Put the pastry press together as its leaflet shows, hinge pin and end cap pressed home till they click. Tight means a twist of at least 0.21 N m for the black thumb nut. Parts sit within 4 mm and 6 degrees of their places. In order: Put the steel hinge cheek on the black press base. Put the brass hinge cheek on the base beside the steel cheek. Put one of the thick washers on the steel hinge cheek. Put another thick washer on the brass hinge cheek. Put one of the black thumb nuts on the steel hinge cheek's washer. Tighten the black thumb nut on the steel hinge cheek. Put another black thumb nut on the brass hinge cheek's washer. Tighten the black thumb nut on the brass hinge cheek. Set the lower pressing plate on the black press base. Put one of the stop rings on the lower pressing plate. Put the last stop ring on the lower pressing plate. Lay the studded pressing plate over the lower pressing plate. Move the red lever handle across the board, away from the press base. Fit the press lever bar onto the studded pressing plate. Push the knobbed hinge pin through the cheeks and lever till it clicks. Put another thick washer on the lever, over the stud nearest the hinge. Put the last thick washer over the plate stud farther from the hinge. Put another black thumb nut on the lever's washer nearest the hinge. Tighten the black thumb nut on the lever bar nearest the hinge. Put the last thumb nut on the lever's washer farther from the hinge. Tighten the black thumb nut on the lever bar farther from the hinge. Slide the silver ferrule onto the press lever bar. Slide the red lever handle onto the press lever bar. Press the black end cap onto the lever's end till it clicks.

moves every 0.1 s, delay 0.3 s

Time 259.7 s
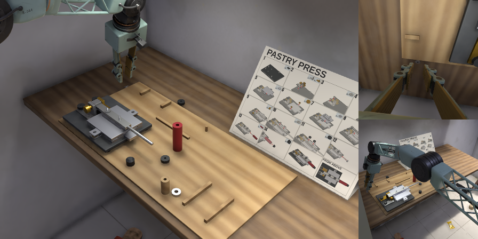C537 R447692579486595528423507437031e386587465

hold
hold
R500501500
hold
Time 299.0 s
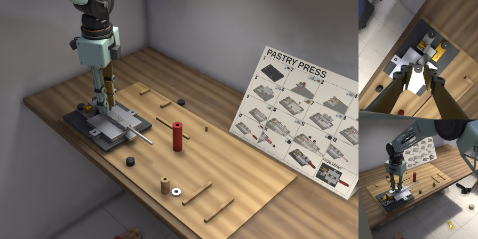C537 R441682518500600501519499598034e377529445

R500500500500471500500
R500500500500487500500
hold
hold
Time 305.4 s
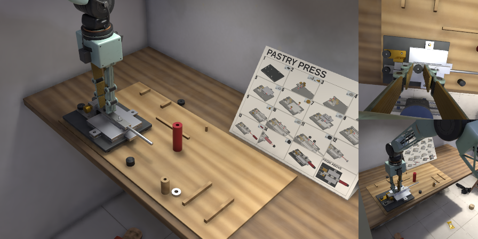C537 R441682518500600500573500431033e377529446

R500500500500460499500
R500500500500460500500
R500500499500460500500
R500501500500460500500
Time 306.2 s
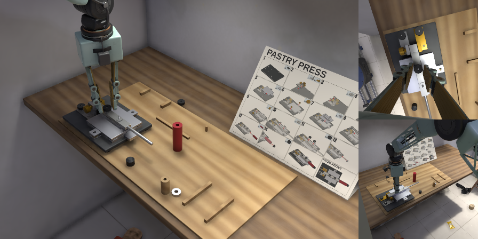C537 R441682518500600501589500546033e377529445

R500500500500460500500
R500500500500460500500
R500500500500460500500
R500500500500460500500
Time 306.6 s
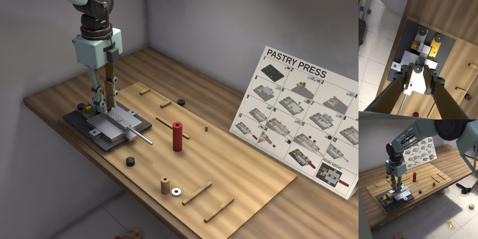C537 R441682518500600501553499585033e377529445

R500500500500460500500
R500500500500461500467
R500500500500473500500
hold
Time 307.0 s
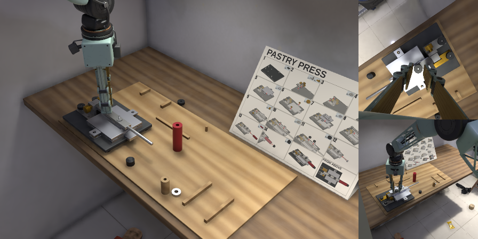C537 R441682518500600501494499600033e377529445

hold
hold
hold
hold
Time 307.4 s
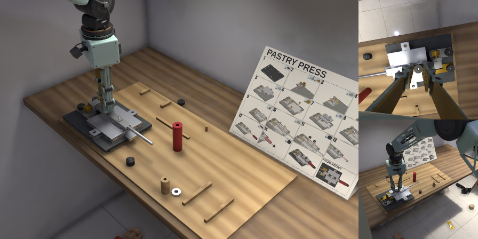C537 R441682518500600501455499589027e377529445

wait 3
R500501500500517500500
R501501500500534500500
R501501500500540500500
R500501500500540500500
R500501500500540500500
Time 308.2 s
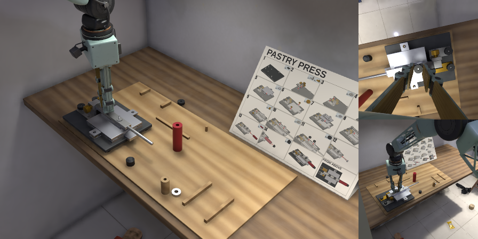C537 R441682518500600501459499591027e377529445

R500501500500540500500
R501501500500540500500
R501501500500540500500
R501501500500540500500
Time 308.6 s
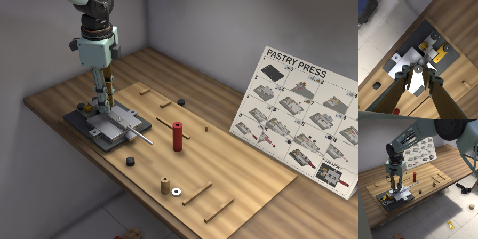C537 R441682518500600501526499597027e377529445

R500501500500540500500
R500501500500541500500
R500501500500541500500
R501501500500540501500
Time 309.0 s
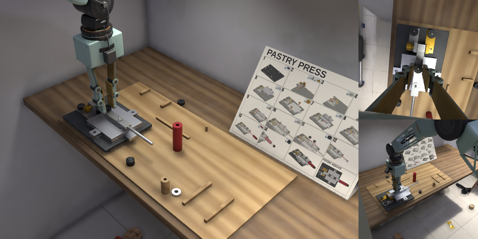C537 R441682518500600501577499564027e377529445

R501501500500540500500
R501501500500540500500
R500501500500540500500
R500501500500540500500
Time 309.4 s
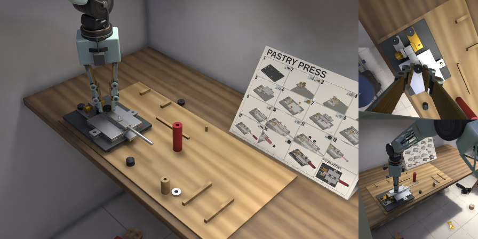C537 R441682518500600500599500515027e377529446

R500501500500540500500
R501501500500540501500
R501501499501540501500
R501501499501540500500
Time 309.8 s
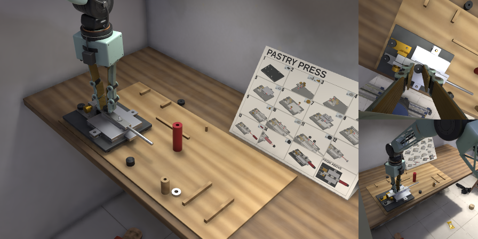C537 R441682518501600500586500449027e377529446

R500501500500540500500
R500501500500540500500
R500501500500541500500
R500501500500541500500
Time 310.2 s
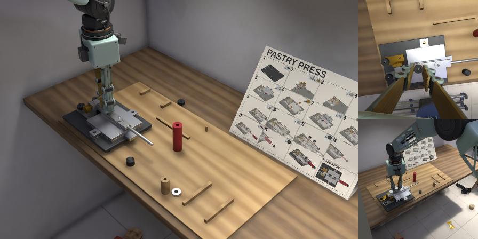C537 R441682518500600500547500412027e377529445

R500501500500540501500
R500501499501540500500
R500501499501541500500
R500500499500542500500
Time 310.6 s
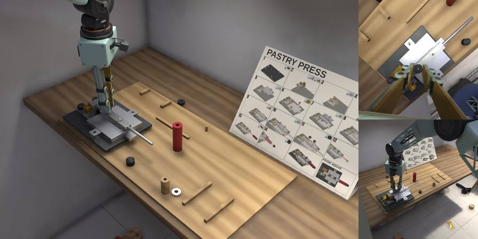C537 R441682518500600500487500401027e377529446

R500500500499541501500
R500500500499540501500
R500500500499541500500
R500500500500542500500
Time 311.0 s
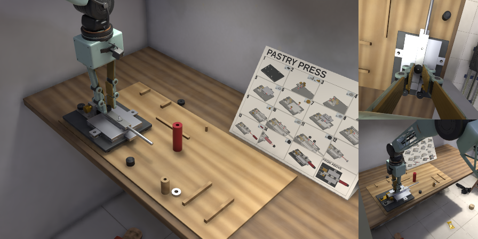C537 R441682518500600501427501432025e377529445

R500500500500535500500
R501500500501519500500
hold
R501500500500502500500
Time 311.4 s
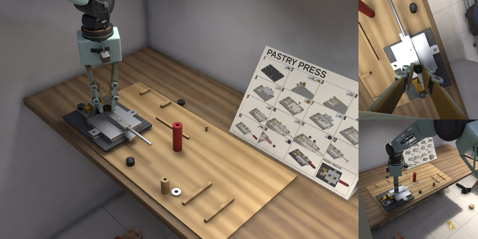C537 R441682518500600500401500484026e377529446

hold
hold
R501500500500497500510
R501500500500491500507
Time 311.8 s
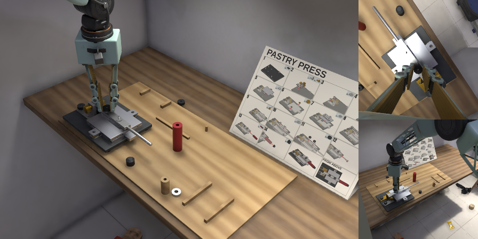C537 R441682518500600501400500500026e377529445

R501500501500478500500
R500500501500465500500
R499500500500460500500
R499500500501460500500
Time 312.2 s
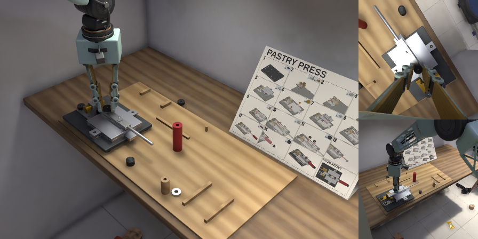C537 R441682518500600500400500494032e377529445

R500500500501467500466
R501500500500483500500
hold
R500500500
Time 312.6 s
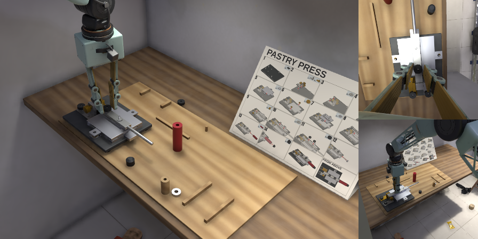C537 R441682518499600500419500442034e377529445

hold
hold
R500500500500517500500
R500500500500534500500
R500500500500542500500
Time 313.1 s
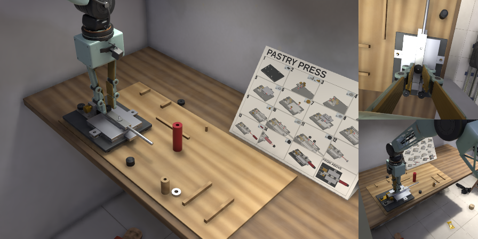C537 R441682518499600500429500430027e377530445

R500500500500542500500
R501500500500541500500
R501500500500540500500
R501500501500533500500
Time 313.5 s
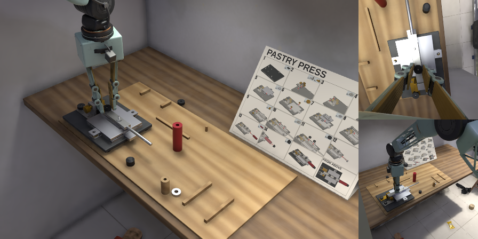C537 R441682518500600501407500464027e377529445

R501500501500518500500
hold
hold
R501500500500500500510
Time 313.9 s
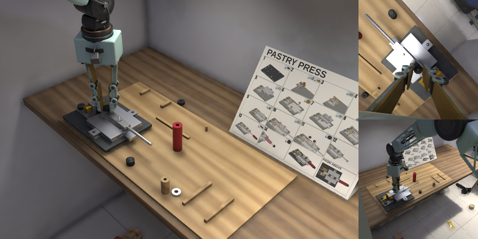C537 R440682518499600501402499519028e377529445

R501500500500500500507
hold
hold
hold
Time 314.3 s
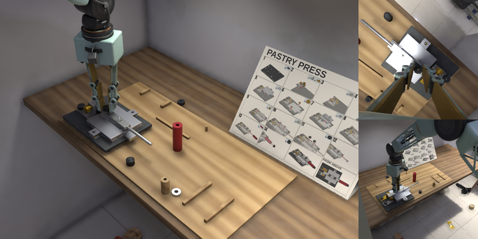C537 R440682518499600500403499523027e377529445

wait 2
R500491500500500500503
R501482500500498499500
R506479503501492499500
R512484507501484499500
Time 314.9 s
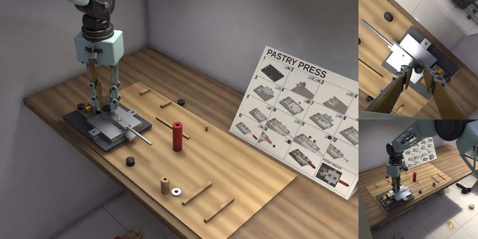C537 R441682518499600501403499524034e377529445

R521492512502474498500
R526497516503465496500
R529501517503462495500
R529501517503462494500
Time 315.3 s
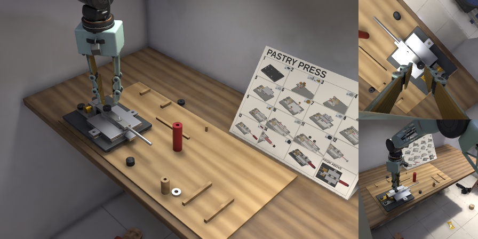C537 R443675519501600502401501511037e376527444

R530500517503463493500
R530501517502463493500
R530501517502463492500
R529501516502463491500
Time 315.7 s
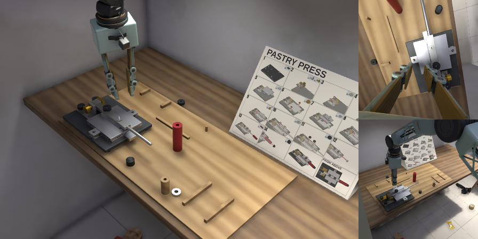C537 R455674527504600506410506457037e381533445

R528500517502463491500
R529502517501463490500
R529504517501464490500
R529506517500464489500
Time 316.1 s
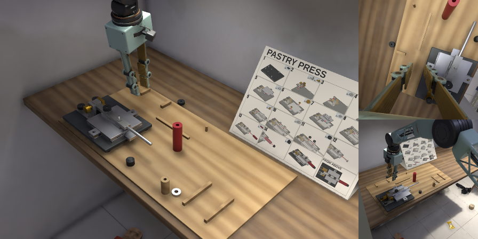C537 R468674534509599511448514416037e386542446

R530512517500464488500
R529518517500464488500
R530524517499464488500
R530529518499464487500
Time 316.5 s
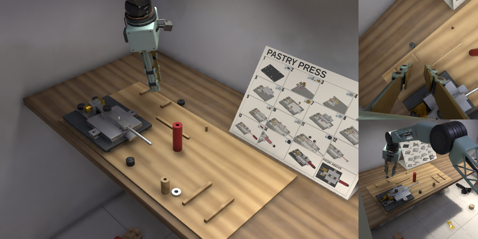C537 R480675541513598517503516401037e391552448

R527531517499468488500
R522529513500474489500
R516524510501482491500
R509516505501491494500
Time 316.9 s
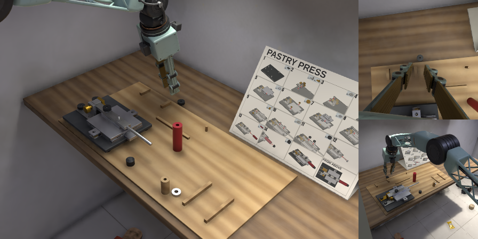C537 R493684548517596522557508418037e397570451

R503508502
R501503501
hold
hold
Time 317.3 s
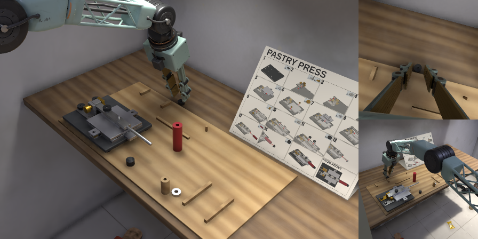C537 R499694552520595526579500438037e400583452

R500501500
R500503501
R501506502
R502510503
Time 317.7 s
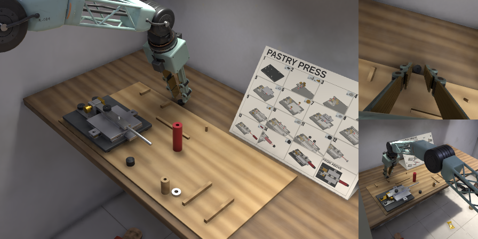C537 R500695553522594526578499438037e400582452

R503513504
R503512504501500500500
R502508503
R501502501
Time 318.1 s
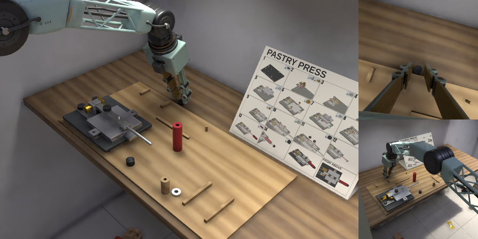C537 R500697553521594526578499438037e400586452

hold
hold
R500500500500500500493
hold
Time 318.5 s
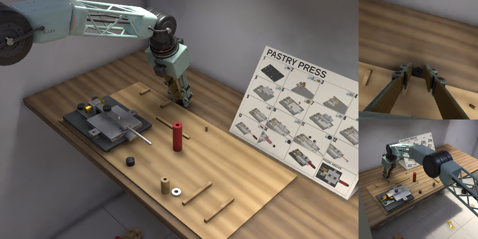C537 R501701554521594527578500438037e401591453

hold
hold
R500500500500500500495
hold
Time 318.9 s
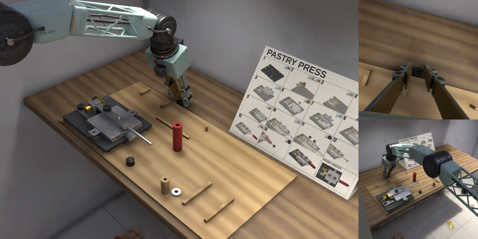C537 R501701554521594527578500438031e401591453

R500500500500500500490
R500500500500500500490
R500500500500500500490
hold
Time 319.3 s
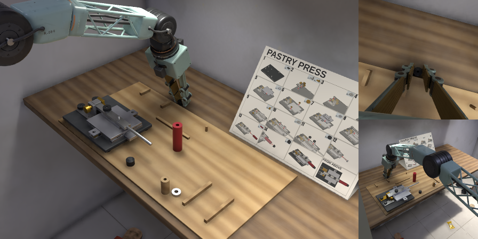C537 R501701554521594527578500438028e401591453

hold
R500491499500499500500
R498483497499496500500
R492477492496488500500
R486478487492480499500
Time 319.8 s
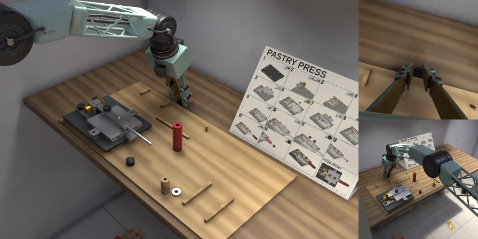C537 R501701554521594527578500438027e401591453

R480475480489472500500
R476470477488466501500
R475472475488463502500
R474477475489462503500
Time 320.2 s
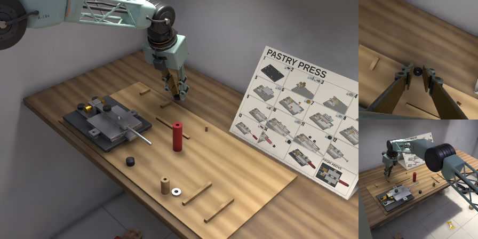C537 R498693551519595526588495452027e400581451

R475483475490462504500
R475489475491462505500
R475495476492462505500
R474499476493461506500
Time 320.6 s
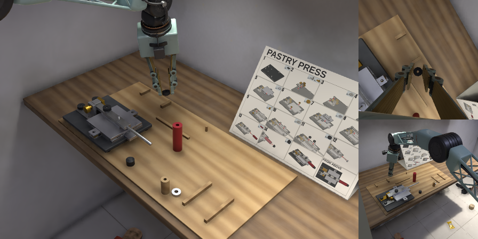C537 R486681540507598517599491513027e398566448

R473499475494460507500
R473500475495460508500
R474500475497460508500
R474501475498460509500
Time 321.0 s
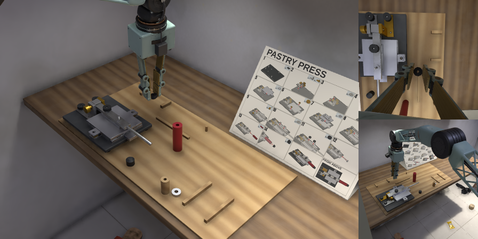C537 R475678529495600508576499565027e397560446

R473501474499461510500
R473500474500461511500
R475499476501462512500
R477500478501465512500
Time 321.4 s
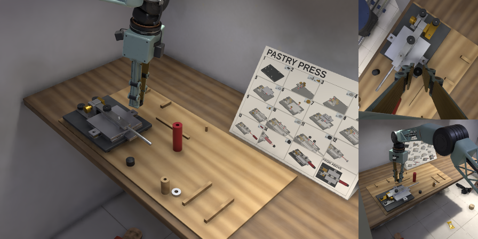C537 R464678518483599499525505597027e396556444

R482501483501474510500
R489501490500484507500
R495500496500493504500
hold
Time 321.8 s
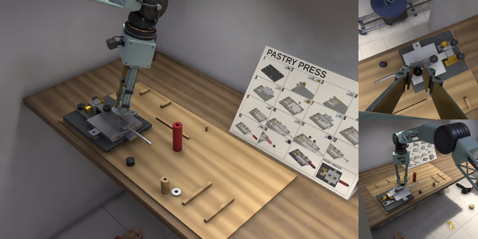C537 R453678508472595490471502596027e396553443

R500500499
hold
hold
R500501500499500499500
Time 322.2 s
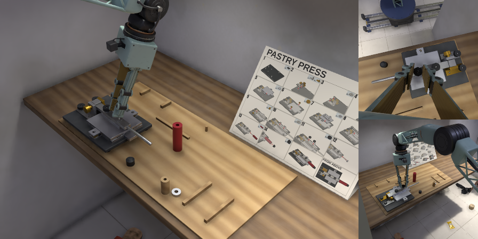C537 R451678507468594487462500593027e397555443

R499502500
R499502500
R500502500
R500503500
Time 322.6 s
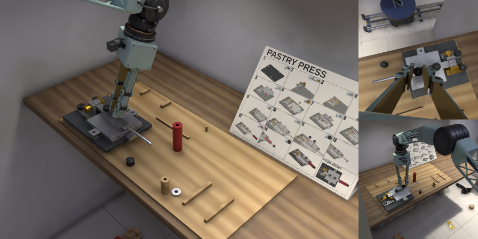C537 R451678506469594487462501593027e397555443

R500505500
R500504500
R500504500
R500504500
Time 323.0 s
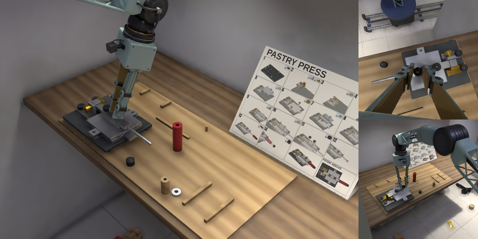C537 R451680506469594486462501593027e397556444

R500504500
hold
hold
R500502500500500500510
